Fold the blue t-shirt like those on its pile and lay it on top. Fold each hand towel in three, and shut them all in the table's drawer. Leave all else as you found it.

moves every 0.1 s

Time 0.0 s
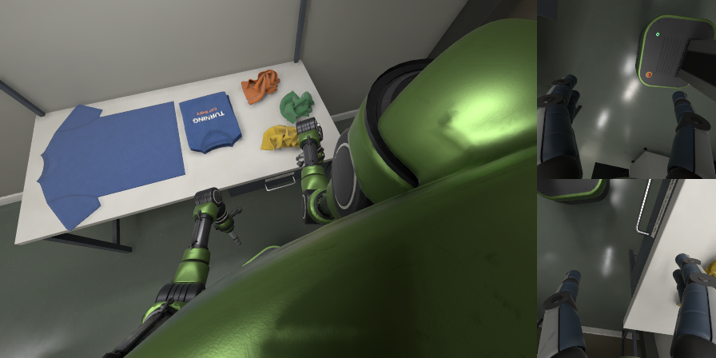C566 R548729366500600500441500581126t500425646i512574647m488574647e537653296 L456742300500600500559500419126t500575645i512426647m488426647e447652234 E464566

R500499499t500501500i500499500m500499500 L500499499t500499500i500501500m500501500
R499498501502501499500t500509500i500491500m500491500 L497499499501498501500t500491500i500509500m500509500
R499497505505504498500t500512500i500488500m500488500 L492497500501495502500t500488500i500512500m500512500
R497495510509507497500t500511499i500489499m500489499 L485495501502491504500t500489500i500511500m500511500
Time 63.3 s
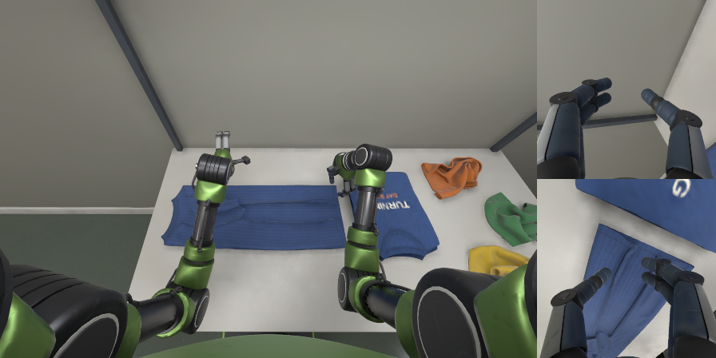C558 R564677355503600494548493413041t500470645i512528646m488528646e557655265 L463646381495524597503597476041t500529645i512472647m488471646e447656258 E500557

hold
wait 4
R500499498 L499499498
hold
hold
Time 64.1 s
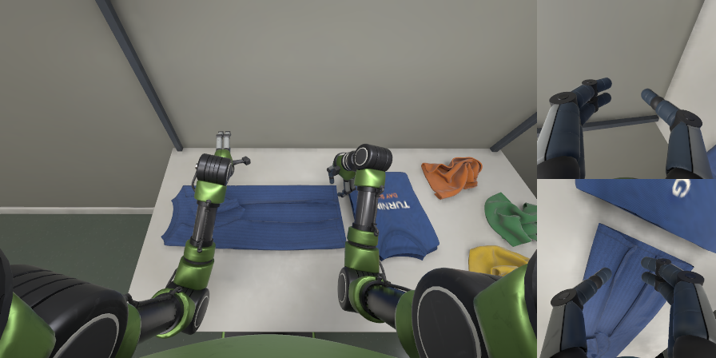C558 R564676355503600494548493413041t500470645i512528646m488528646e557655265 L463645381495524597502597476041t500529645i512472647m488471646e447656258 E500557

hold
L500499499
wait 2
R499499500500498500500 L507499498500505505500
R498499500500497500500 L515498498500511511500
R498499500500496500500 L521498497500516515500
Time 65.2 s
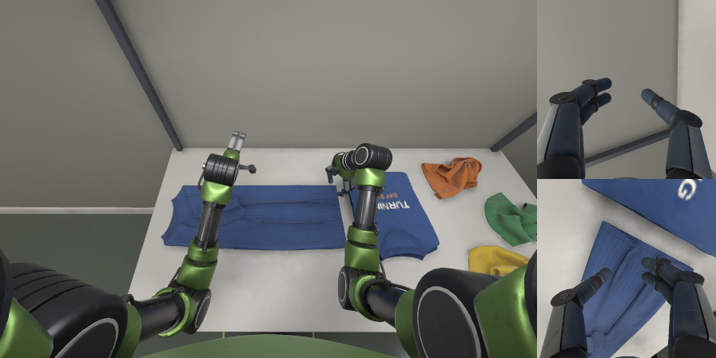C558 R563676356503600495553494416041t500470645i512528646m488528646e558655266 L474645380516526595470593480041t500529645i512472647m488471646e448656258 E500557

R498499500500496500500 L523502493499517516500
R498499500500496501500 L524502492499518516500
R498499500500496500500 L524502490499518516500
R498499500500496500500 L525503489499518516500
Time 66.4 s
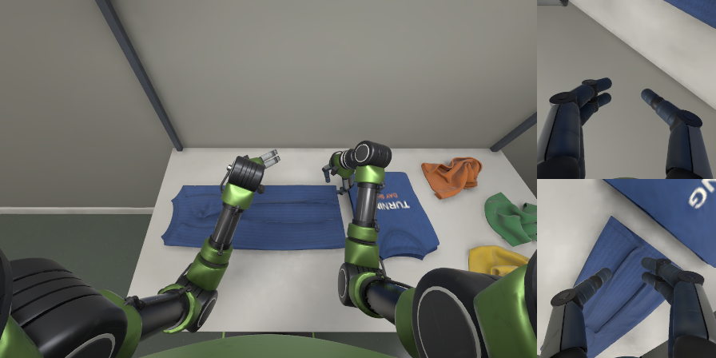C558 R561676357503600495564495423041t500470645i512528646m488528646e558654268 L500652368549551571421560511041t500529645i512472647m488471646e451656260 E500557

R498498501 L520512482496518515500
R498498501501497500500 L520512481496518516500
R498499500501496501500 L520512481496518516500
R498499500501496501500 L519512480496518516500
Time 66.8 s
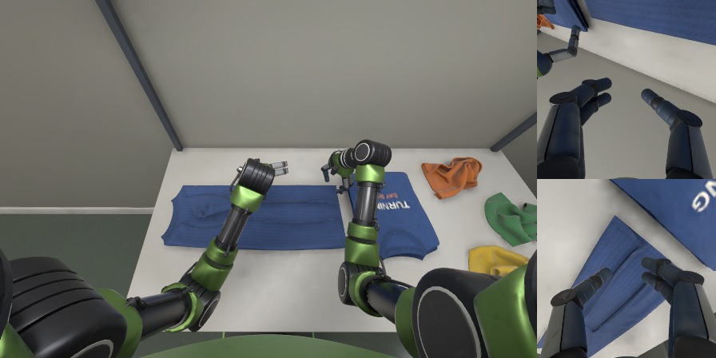C558 R561676357502600496567496426041t500470645i512528646m488528646e558654268 L506657361551564557415546526041t500529645i512472647m488471646e453656260 E500557

R498499500500496501500 L518513480496518515500
R498499500500496500500 L517513479496518515500
R498499501500496500500 L515513479496517515500
R497499501501497500500 L515513478495517515500
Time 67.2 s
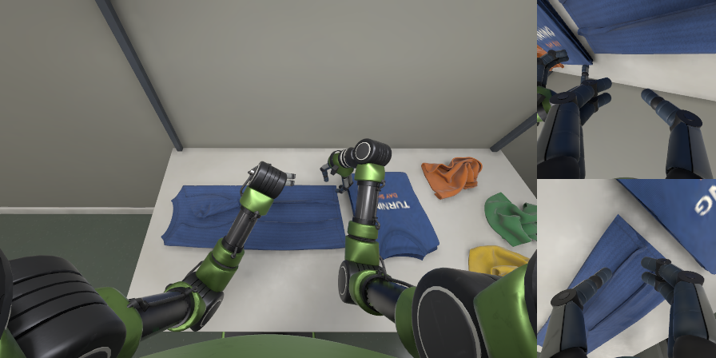C558 R560676358502600496571496429041t500470645i512528646m488528646e558654269 L512662354549575544415532542041t500529645i512472647m488471646e455655261 E500557

R497499501501497500500 L514513477495518516500
R498499500501497501500 L514512477495518516500
R498498500501496501500 L513512476495518515500
R498498501501496501500 L512511476495518515500
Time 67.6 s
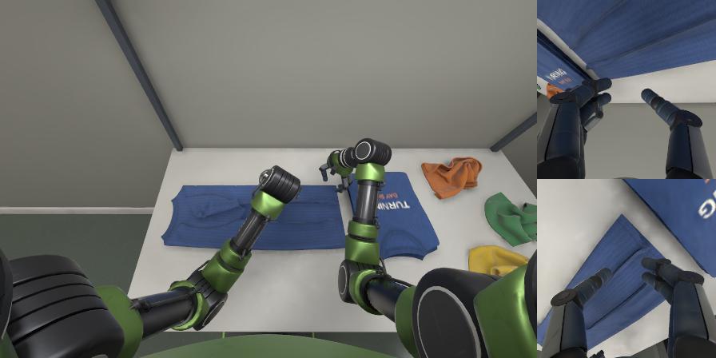C558 R559676358501600498573497432041t500470645i512528646m488528646e558654269 L517667346542586529420519557041t500529645i512472647m488471646e457655261 E500557

R498498501501496500500 L511511476495518515500
R497498501500496500500 L511510476495518515500
R497498501500496500500 L510510475495517515500
R497498501501496501500 L510509475495517515500
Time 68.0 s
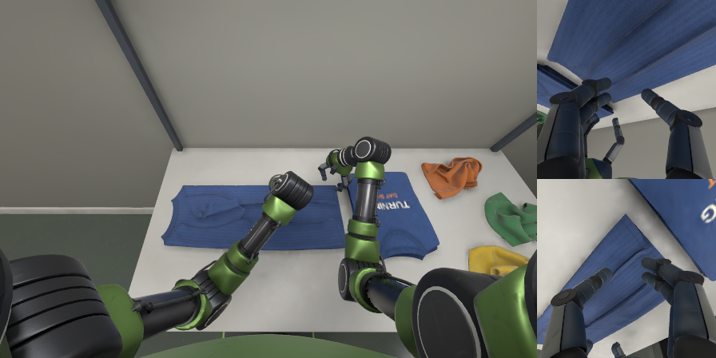C558 R559675359501600498577498436041t500470645i512528646m488528646e558654271 L520671338530594516431509572041t500529645i512472647m488471646e460654261 E500557

R498499500501496501500 L509508475495518515500
R498499500501497501500 L508507475495518515500
R498499500501497500500 L507506474495518515500
R497498501501497500500 L507506474495518515500
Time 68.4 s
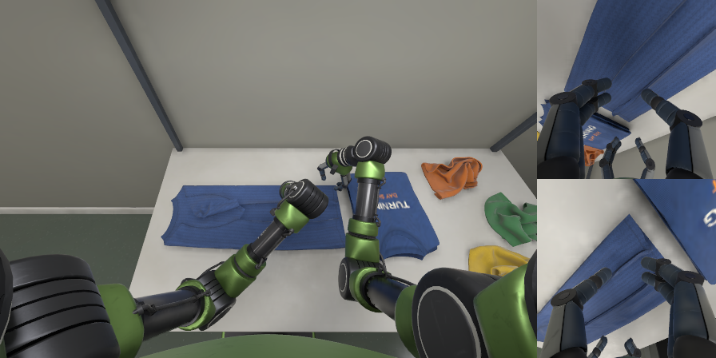C558 R558675360501600499579499439041t500470645i512528646m488528646e558653271 L523673329515599506447503585041t500529645i512472647m488471646e462654261 E500557

R497498501501496500500 L506505475495517515500
L505503478496514513500
R498499500500497501500 L504502483497511510500
L502500489498507506500
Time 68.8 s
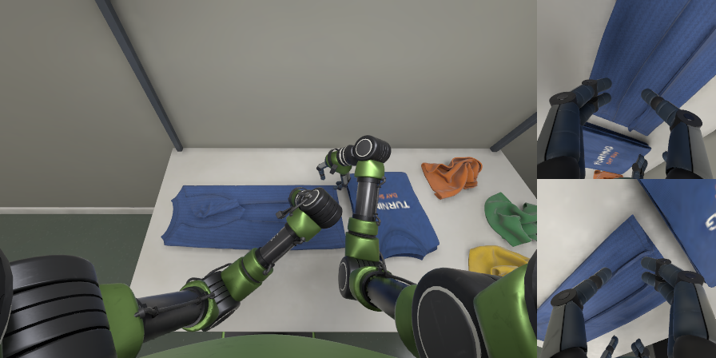C558 R558675360500600500581500442041t500470645i512528646m488528646e558653272 L524675322501600500461500592041t500529645i512472647m488471646e465653261 E500557

R499499499500499500500
R499499499
hold
L499500499
hold
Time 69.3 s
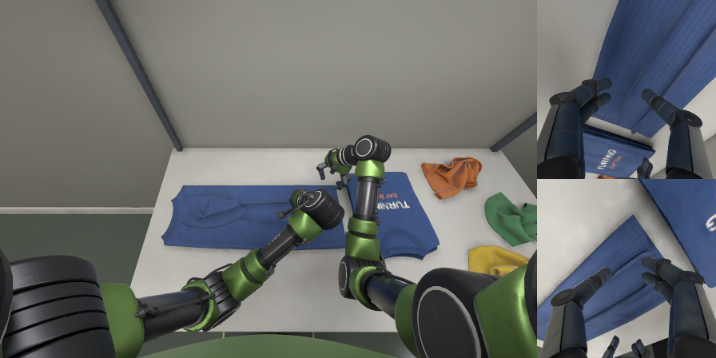C558 R558675360500600500582500442041t500470645i512528646m488528646e558653272 L524675322499600500463500593041t500529645i512472647m488471646e466653261 E500557

hold
hold
B498496504
B496488512
B492478522
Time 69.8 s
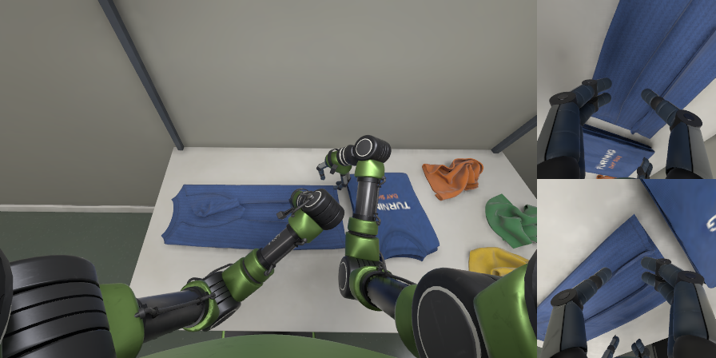C558 R558675360501600500581499442041t500470645i512528646m488528646e560653271 L525675321500600499463500593041t500529645i512472647m488471646e467653260 E500557

B489469530
B487461538
B485454545
B483447551
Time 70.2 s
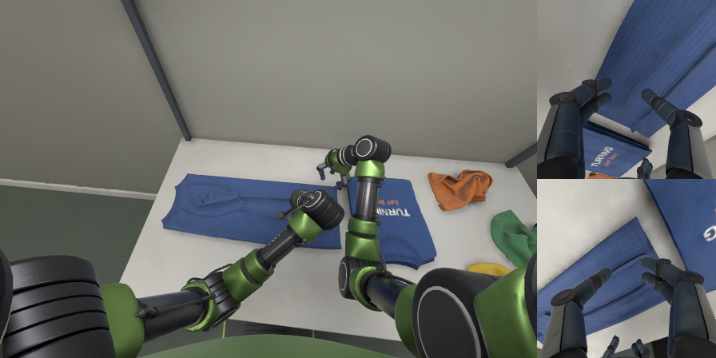C558 R558675360500600500581500442041t500470645i512528646m488528646e559653272 L525675321500600500463500593041t500529645i512472647m488471646e466653261 E500557

B481442556
B481438561
B480435564
B479433565
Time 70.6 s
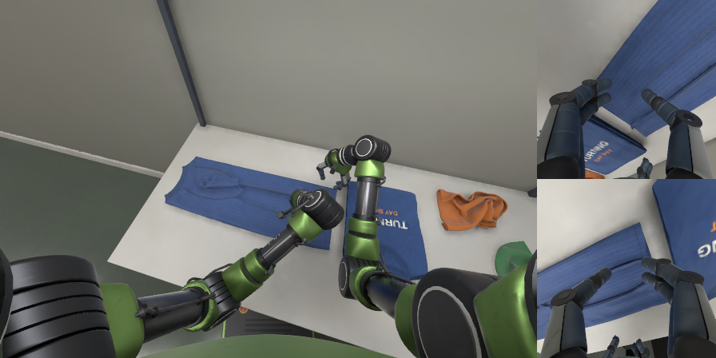C558 R558675360500600500582500442041t500470645i512528646m488528646e559653272 L525675322500600500463500593041t500529645i512472647m488471646e466653261 E500557

R500500500 B479433565
B479434565
B480436563
B481439560
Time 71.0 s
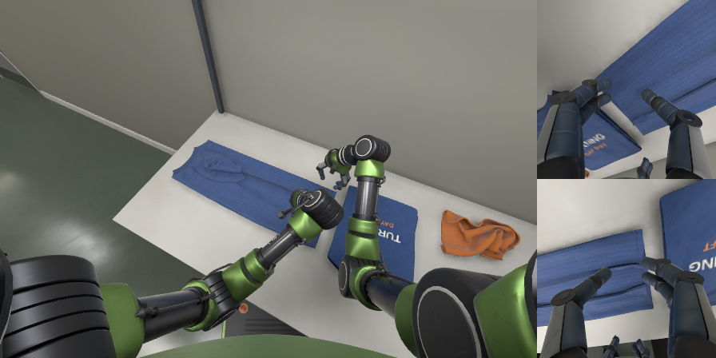C558 R557675361500600500582500442041t500470645i512528646m488528646e558653272 L524675322499600500463500593041t500529645i512472647m488471646e466653261 E500557

B482443555
B484449549
B486457542
B488465535
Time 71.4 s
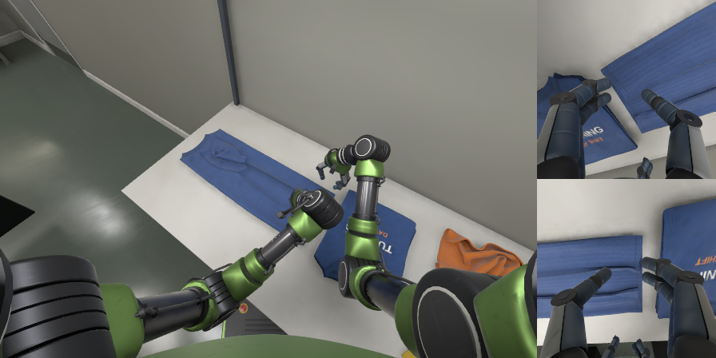C558 R557675361500600500582500442041t500470645i512528646m488528646e557653273 L524675322499600500463500593041t500529645i512472647m488471646e465653261 E500557

B490473527
B493481519
B496490510
hold
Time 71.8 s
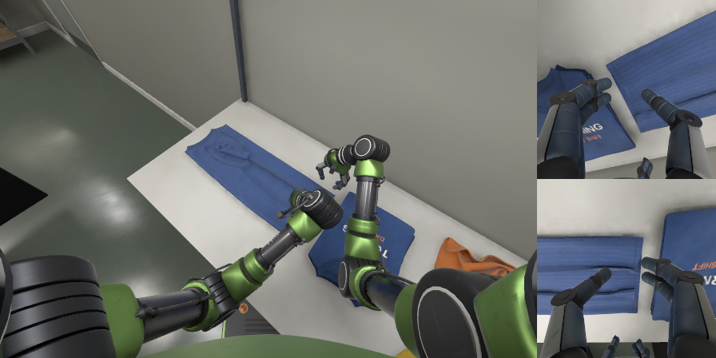C558 R557675361500600500582500442041t500470645i512528646m488528646e557653272 L524675322499600500463500593041t500529645i512472647m488471646e465653261 E500557

hold
hold
hold
hold
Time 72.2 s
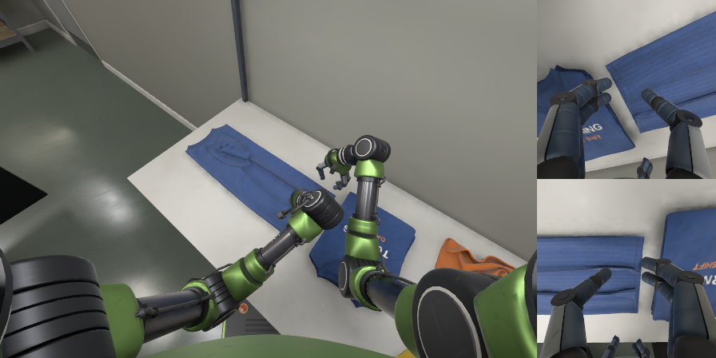C558 R558675360500600500582500442041t500470645i512528646m488528646e559653272 L525675321500600500463500593041t500529645i512472647m488471646e466653260 E500557

R501505498501500501500 L501505498501498500500
R502512497501500502500 L501512497502496501500
R503522495502500503500 L502522496503494501500
R504528494503500504500 L504529495504492502500
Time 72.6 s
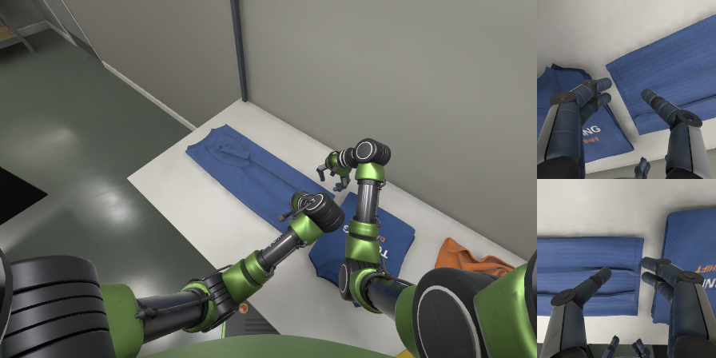C558 R558679360498600501582502442041t500470645i512528646m488528646e558654270 L525678321499600501459498591041t500529645i512472647m488471646e465654260 E500557

R505533494503500504500 L505533495505490502500
R506535494503500504500 L506535494506490502500
R506535494503500503500 L506535495505492501500
R505534494 L505535495503495501500
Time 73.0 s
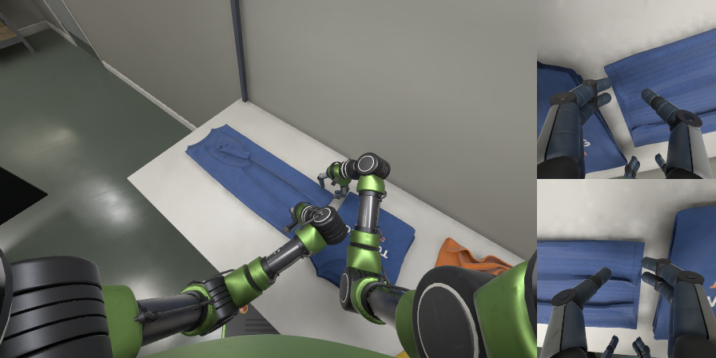C558 R560690358494600504581508442041t500470645i512528646m488528646e558655264 L527690320496600507450492586041t500529645i512472647m488471646e465654258 E500557

R503529495 L503529496
R502522496 L502523497
R501513498 L501513497
R500506499 L500506498
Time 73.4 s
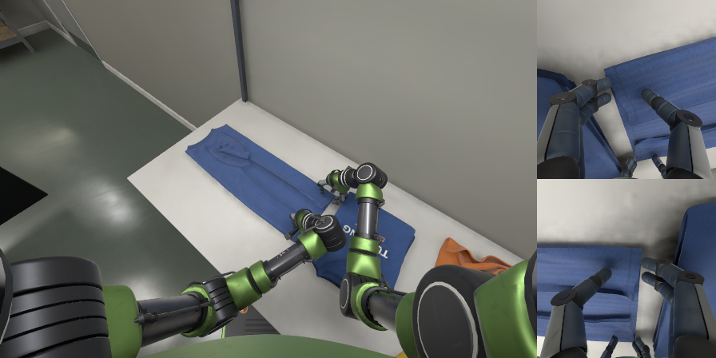C558 R561698357493600505581509442041t500470645i512528646m488528646e558656261 L528698319495600508448491585041t500529645i512472647m488471646e465654258 E500557

hold
hold
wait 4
R498498500
hold
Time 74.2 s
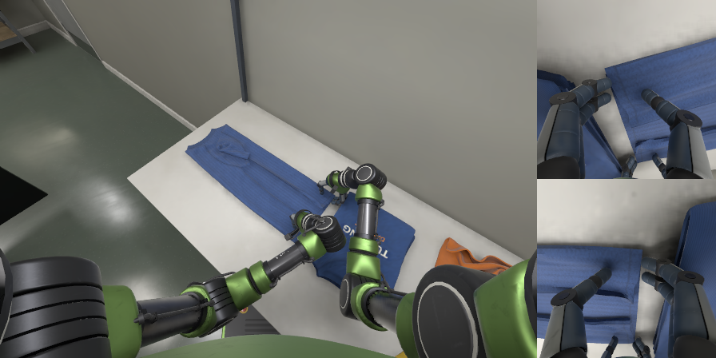C558 R561699357493600505581509442041t500470645i512528646m488528646e558656261 L528699319495600508448491585041t500529645i512472647m488471646e465654258 E500557

hold
hold
hold
R500502499 L500502499
R500505499 L501505498
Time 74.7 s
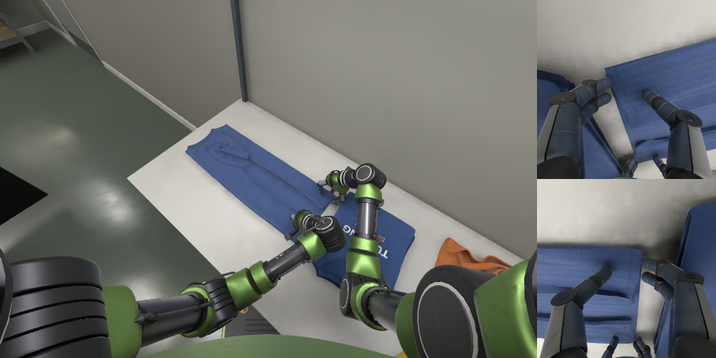C558 R561700357493600505581509442041t500470645i512528646m488528646e558656261 L528700319495600508448491585041t500529645i512472647m488471646e465654258 E500557

R499507499 L501507498
R499506499 L500506498
hold
L499502499
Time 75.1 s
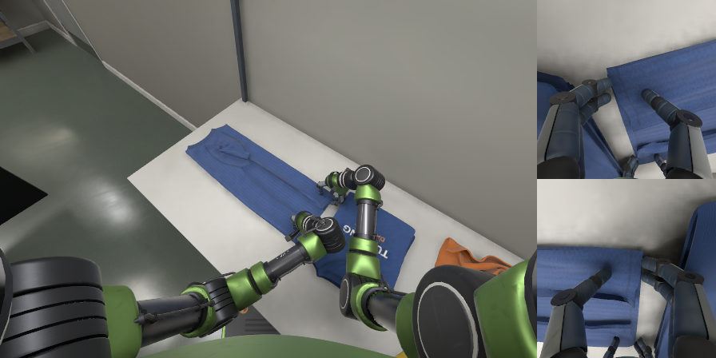C558 R561702357493600505581508442040t500470645i512528646m488528646e558656261 L529701318495600507448491585041t500530645i512472646m488471646e465654258 E500557

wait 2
Ri500501501 Li500499500
Rt500504500i500497501m500497501 Lt500496500i500503500m500504500
R498500500t500505500i500496500m500496500 L498501501t500495500i500504500m500505500
R497501500t500505500i500495500m500495500 L498502502
R496501501t500505500i500495500m500495500 L497502502t500495500i500504501m500505500
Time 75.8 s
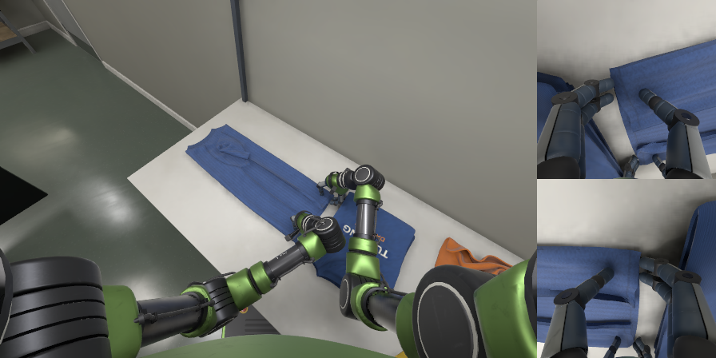C558 R561702357493600505581508442033t500475645i512525646m488524646e558656261 L529702319495600507448491585033t500526645i512476646m488475646e465654258 E500557

R496501501t500505500i500495500m500495500 L497502502t500495500m500504500
R496501502t500505500i500495500m500495500 L496502503t500495500i500504500m500504500
R496501502t500505500i500495500m500495500 Lt500495500i500504500m500504500
R496500502t500505500i500496500m500496500 L497501503t500495500i500504500m500504500
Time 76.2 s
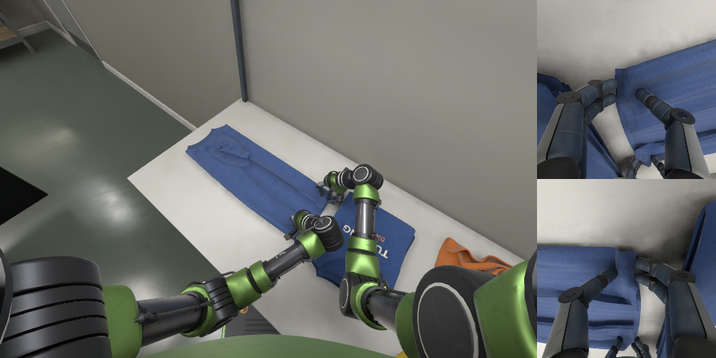C558 R560702358493600505581508442022t500480646i512519646m488519646e558656262 L528702320495600508448491585023t500520645i512480646m488480646e465654258 E500557

Rt500505500i500496500m500496500 L497501503t500495500i500503501m500504500
R497500501t500505500i500496500m500495500 L497501503t500495500i500503501m500504500
R496500501t500505500i500496500 L497501502t500495500i500504500m500504500
R496501502t500506500i500495500m500495500 L497501502t500495500i500505500m500505500
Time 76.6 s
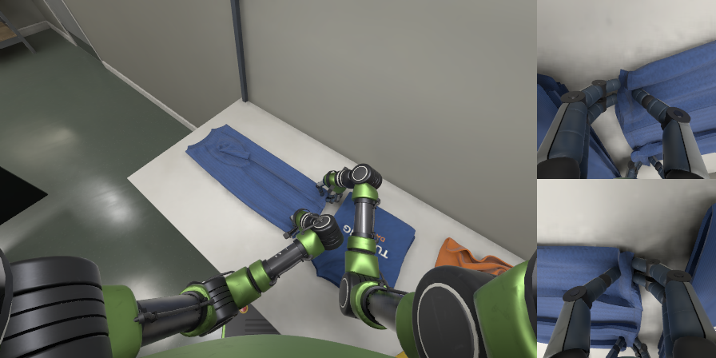C558 R559702359493600505581509442014t500484646i512516646m488515647e558656262 L528702321495600508448491585016t500516646i512483647m488483646e465654258 E500557

R496501502t500506500i500495500m500495500 L497502502t500495500i500505500m500505500
R497501501t500506500i500495500m500495500 L496502502t500494500i500504500m500505500
R497501501t500501500i500494500m500494500 L496502502t500494500i500505500m500505500
R496501501i500493499m500493499 L497502502t500500499i500505500m500506500
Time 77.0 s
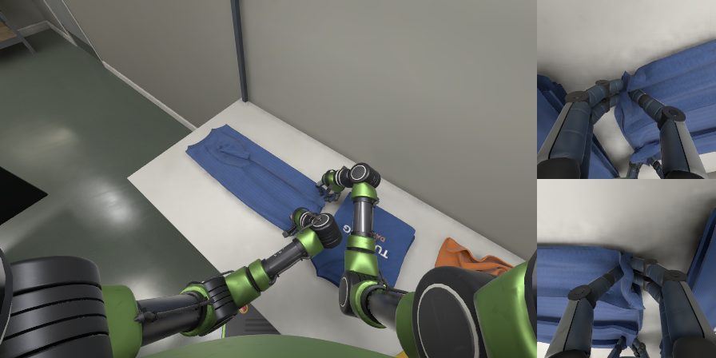C558 R558701360493600505581509442007t500488647i512513648m488512648e558656263 L527701322495600508448491585006t500511646i512487647m488489647e465654259 E500557

R496502502t500500499i500492499m500492499 L497502502i500506500m500506500
Ri500492499m500492499 Li500507499m500506499
R498501500i500492499m500492499 Li500507499m500507499
Ri500491498m500492498 Lt500501500i500507499m500506499
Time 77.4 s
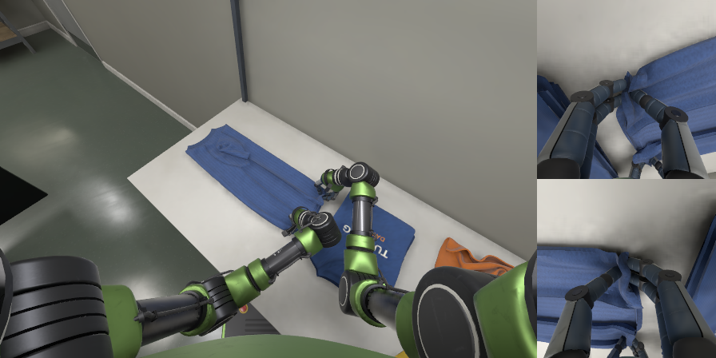C558 R557701360493600505581509442006t500485647i512508648m488507648e558655263 L526702323495600508448491585003t500513645i512492647m488494647e465654259 E500557

Rt500508497i500492497m500493497 Lm500506499
Rt500520491i500485492m500485492 Li500507499
Rt500530484i500477487m500478487 Lt500489496i500509496m500508496
Rt500532482i500476486m500476486 Lt500478490i500516491m500516491
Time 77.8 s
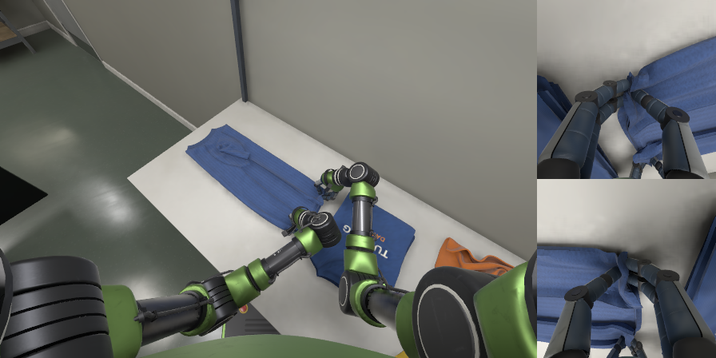C558 R557702360493600505581509442003t500486646i512506647m488505647e558655263 L526702323495600508448491585000t500513645i512496647m488498646e465654259 E500557

Lt500471484i500522487m500522487
hold
Lm500521488
hold
hold
hold
Lm500520488
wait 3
R498497500500500501500 L497497501
R497493501 L496493502
R495486503501500501500 L494487504501501501500
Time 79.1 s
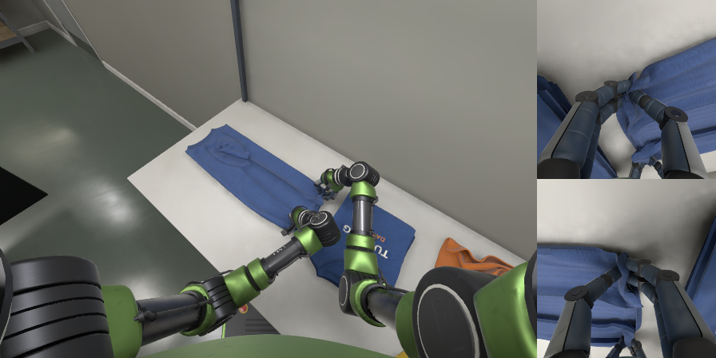C558 R557700360492600505581509442002t500486646i512506647m488505647e558655263 L526700323495600508448491585000t500511644i512498646m488499646e464654258 E500557

R493480505502500501500 L492481505
R490473508 L490474506502501502500
R489469509502500502500 L488469508501501502500
R487466511502500502500 L487467510502502503500
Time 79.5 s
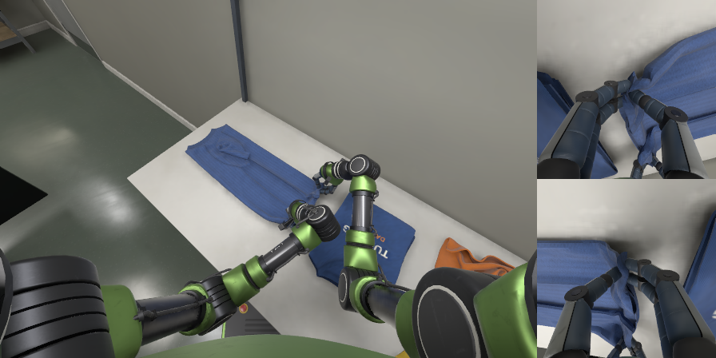C558 R554692363491599507581512443002t500486646i512506647m488505647e558655265 L523692326493599509450489586000t500511644i512498646m488499646e464654259 E500557

R486467512502500502500 L485467512
R483468514 L483468513501502503500
R482469515501500501500 L482469514
R480471515501500501500 L480471515501501502500
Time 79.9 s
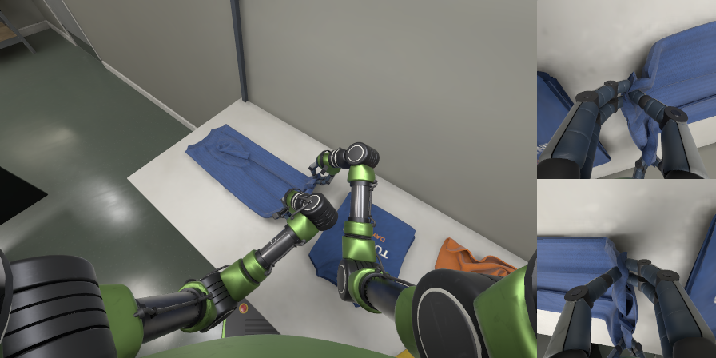C558 R548681368489599509581514443002t500486646i512505647m488505647e557654270 L517681330491599510452486587000t500511644i512498646m488499646e464654260 E500557

R479472516 L479472516501501502500
R478473516501500501500 L479473516
R478473517501500501500 L478473517500501502500
R478473517501500501500 L478474517
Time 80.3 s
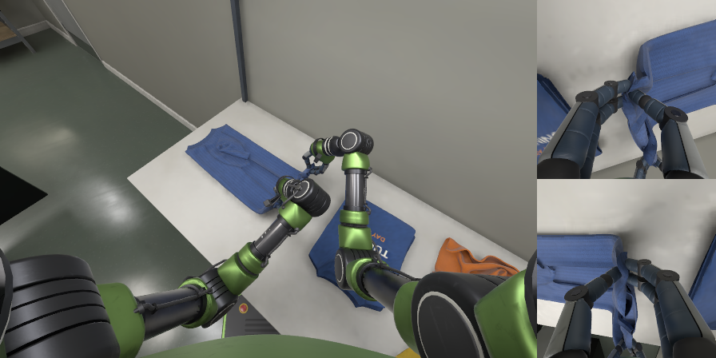C558 R542673373488599510581515443002t500486646i512505647m488505647e557651277 L511673335489599511453485587000t500511644i512498646m488499646e464653262 E500557

R478473517501500501500 L478474517
R478473517501500501500 L478474517500501501500
R479474517501500501500 L478474517501501502500
R481476515 L480476515
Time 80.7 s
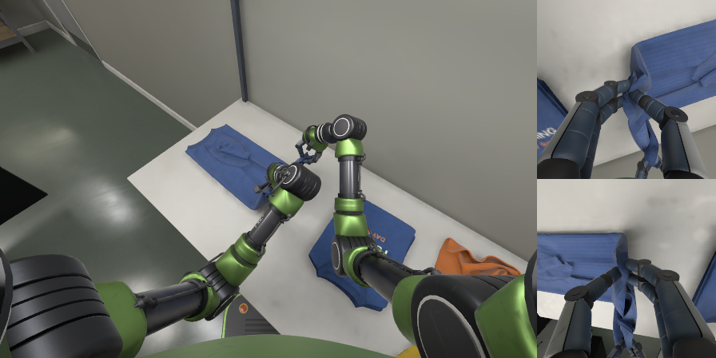C558 R534663380487599511580517443002t500486646i512505647m488505647e555648285 L503664342488599511454484587000t500511644i512498646m488499646e464653266 E500557

R483479513501500501500 L483480513
R486484509 L487485509500501501500
R490488507 L490488507
R494492504
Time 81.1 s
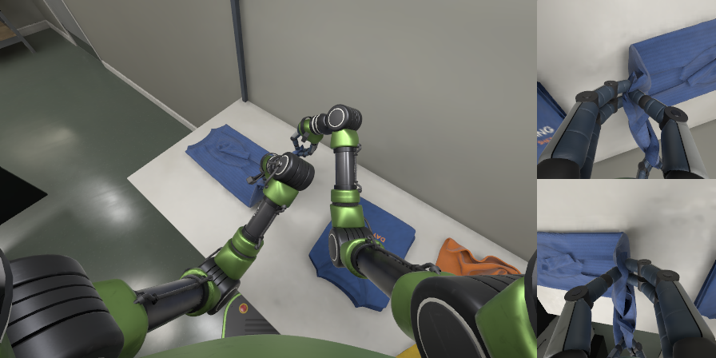C558 R530658384486598511580517443002t500486646i512505647m488505647e553646290 L499658346487599511455484588000t500511644i512498646m488499646e465652269 E500557

hold
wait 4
R500500498
hold
hold
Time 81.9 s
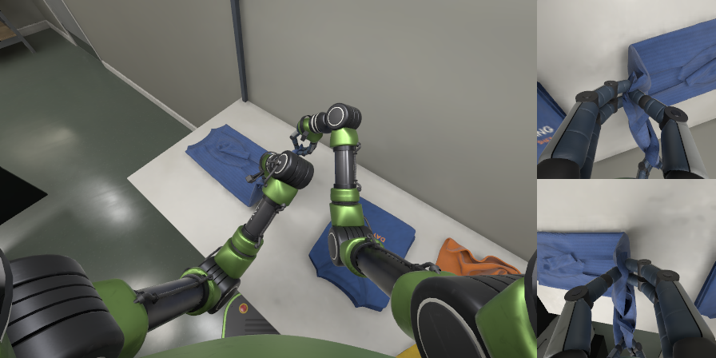C558 R530658384486598511580518443002t500486646i512505647m488505647e553645291 L498658346487598511455484588000t500511644i512498646m488499646e465652269 E500557

hold
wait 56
B501502500
B506507500
B513515500
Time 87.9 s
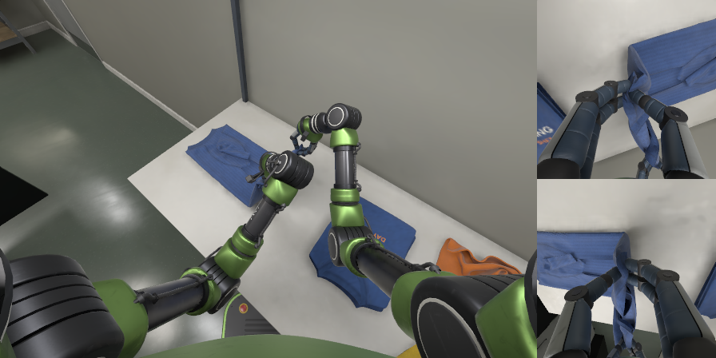C558 R529658384486598511580518443002t500486646i512505647m488505647e552645291 L498658346487598512455484588000t500511644i512498646m488499646e464652270 E500557

B520524500
B526532500
L496500501 B532539500
B537545500
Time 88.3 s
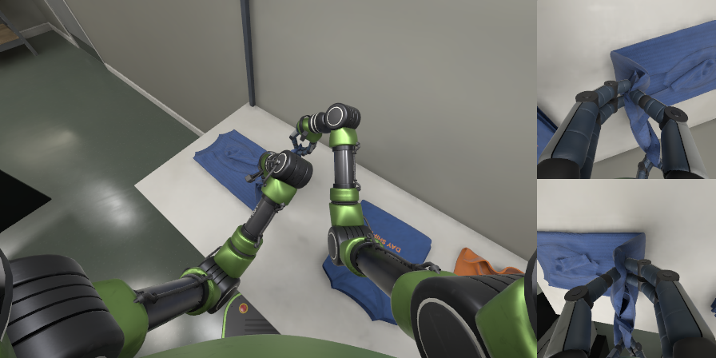C558 R529658385486598511580518443002t500486646i512505647m488505647e552645291 L498658347487598511455484588000t500511644i512498646m488499646e464652270 E500557

B541549500
B543551500
B543552500
B542551500
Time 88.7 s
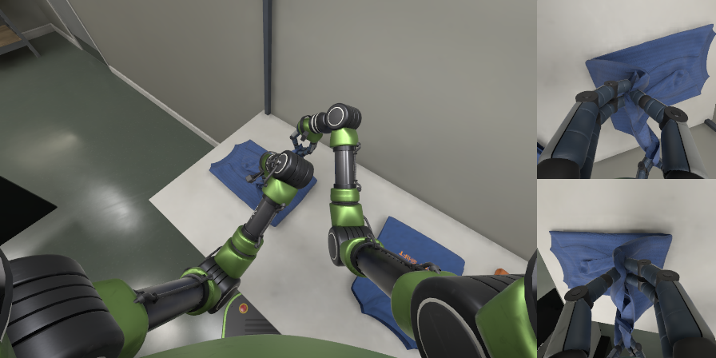C558 R530658384486598511580518443002t500486646i512505647m488505647e553645290 L498658346487598511455484588000t500511644i512498646m488499646e465652269 E500557

B541550500
B539547500
B535542500
B530535500
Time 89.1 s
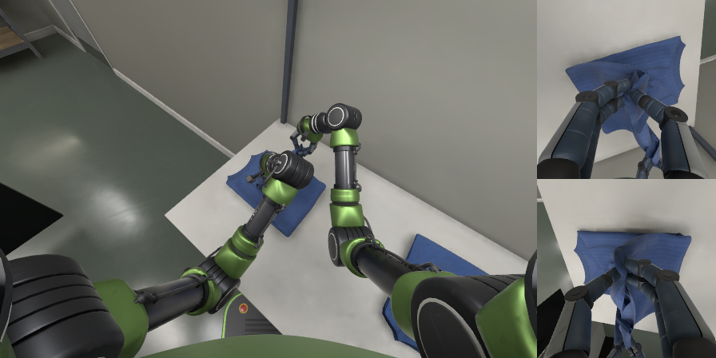C558 R530658384487598511580517443002t500486646i512505647m488505647e554645290 L499658346487599511455484588000t500511644i512498646m488499646e466652269 E500557

B524528500
B517521500
B509512500
hold
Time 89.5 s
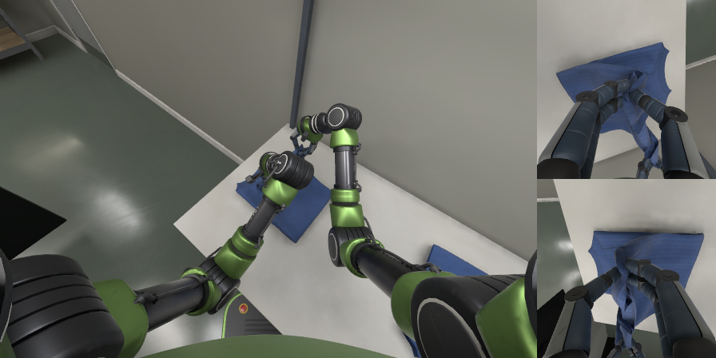C558 R530658383487599511580517443002t500486646i512505647m488505647e554645289 L499658345487599511455484588000t500511644i512498646m488499646e466652268 E500557

hold
hold
hold
hold
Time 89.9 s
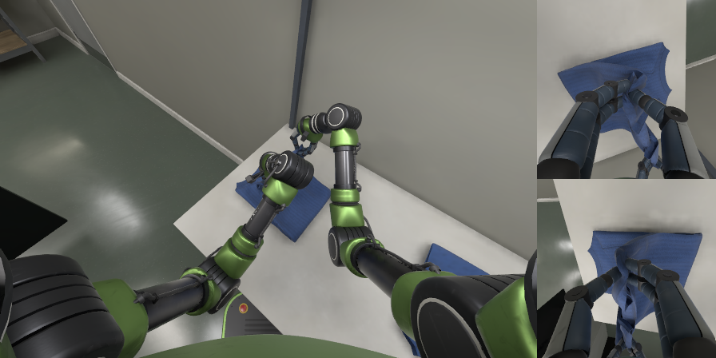C558 R530658384486598511580518443002t500486646i512505647m488505647e552645291 L498658346487598512455484588000t500511644i512498646m488499646e464652270 E500557

hold
hold
hold
hold
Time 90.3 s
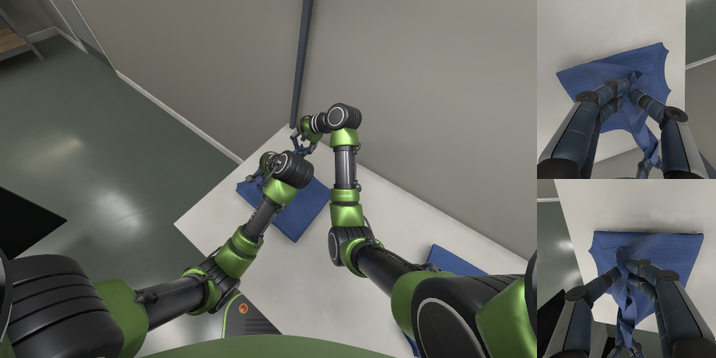C558 R530658384486598511580518443002t500486646i512505647m488505647e553645290 L498658346487598511455484588000t500511644i512498646m488499646e465652269 E500557

hold
hold
hold
R497502501 L497502501
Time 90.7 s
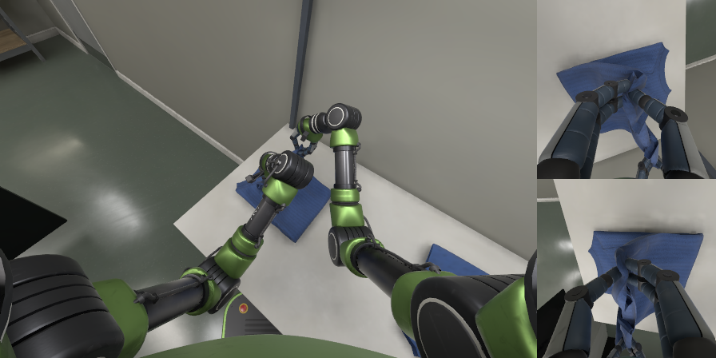C558 R530658384486598511580518443002t500486646i512505647m488505647e553645290 L498658346487598511455484588000t500511644i512498646m488499646e465652269 E500557

R495504502499500499500 L496505502499500499500
R493509505499500498500 L493509505499499498500
R490512507498501497500 L490512508498499497500
R487516510497501496500 L487516511498499496500
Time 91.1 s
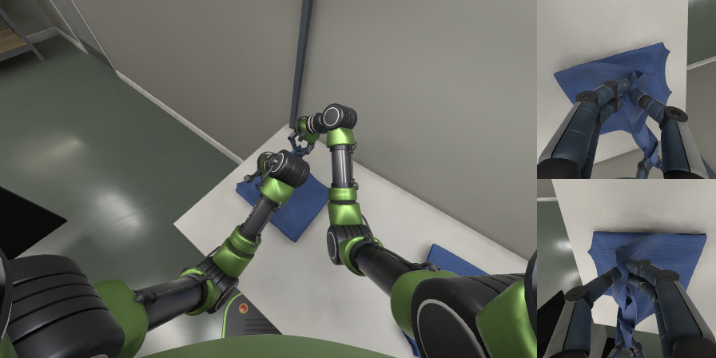C558 R528661386488599510580515443002t500486646i512505647m488505647e552645292 L496661348488599510454486588000t500511644i512498646m488499646e463652269 E500557

R485518512497501496500 L485519513497499496500
R483521513497501496500 L484521514497499496500
R483522513497501496500 L483522514496499496500
R483522514497502495500 L483522514497499495500
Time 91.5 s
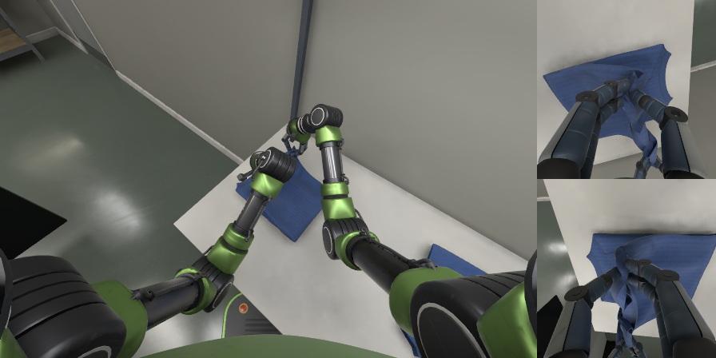C558 R523668390493600506580509441002t500486646i512505647m488505647e549642295 L492668353493600506453492588000t500511644i512498646m488499646e461652270 E500557

R483522514497502495500 L483523514497499495500
R483522513497501495500 L484523514497499495500
R484522513496501495500 L484523514496499495500
R485523512496501495500 L485523513495499494500
